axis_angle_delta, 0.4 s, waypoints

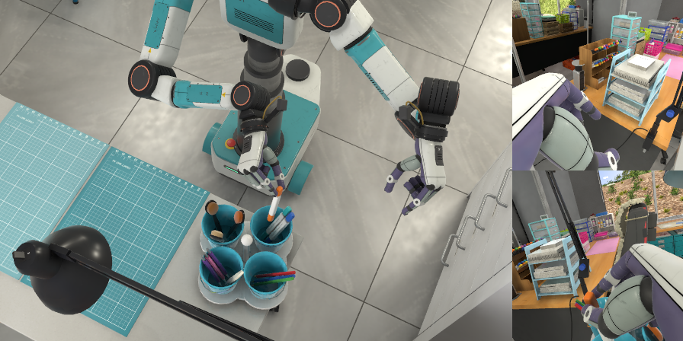R 496 263 275, 28 80 -53, 95 -17 26, 0, tips 17 36 122, 16 62 122, 7 33 70, -8 29 64, -17 31 56. L 462 516 408, 58 -33 -75, -57 -82 -7, 24, tips 15 -18 122, 16 -77 123, 7 -36 86, -9 -31 78, -19 -32 71. Camera 1072 454 1603, -40 -17 -90, -44 90 3

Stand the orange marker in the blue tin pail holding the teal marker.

right position: -1.8 -0.3 -4.7; rotation: -0.61 -0.79 -0.10 4.6; thumb: -0.1 1.1 -0.4; index: 0.1 -0.9 -0.2; middle: 0.0 0.0 0.0; ring: 0.0 0.0 -0.2; little: 0.1 -0.1 0.2
left position: 0.0 0.0 0.0; gripper: 2.3; thumb: 0.0 0.0 0.0; index: 0.0 0.0 0.0; middle: 0.0 0.0 0.0; ring: 0.0 0.0 -0.1; little: 0.1 0.0 0.0
